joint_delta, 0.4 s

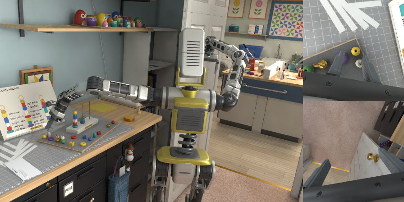R joints 144 20 -127 64 -41 102 -148, 471 -172 394, 0 0 -100, 0 100 0, 110. L joints 56 119 -92 79 79 -62 -84, 49 781 70, -31 42 -85, 81 59 0, 38. Torso joints 423. Base. Camera -1425 215 719, 96 -1 -29, 1 -100 7

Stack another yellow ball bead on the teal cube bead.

R500500500500500500500500 L510448481388535497472500 B500500500
